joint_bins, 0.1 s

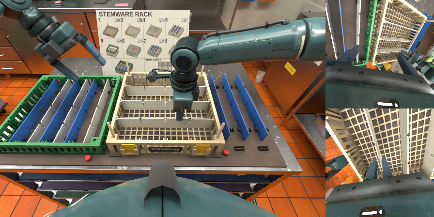R joints 100 22 -109 99 97 -74 -13, 439 -54 108, 0 0 -100, 100 -5 0, 15. L joints 106 52 -106 81 128 -75 24, 525 230 219, 0 -50 -86, 0 -86 50, 110. Torso joints 467. Base. Head 0 48. Camera 108 0 504, 67 0 -74, 0 -100 0

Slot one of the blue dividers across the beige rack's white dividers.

130 134 128 127 129 126 141 34 128 128 128 128 128 128 128 255 128 128 128 128 128 128
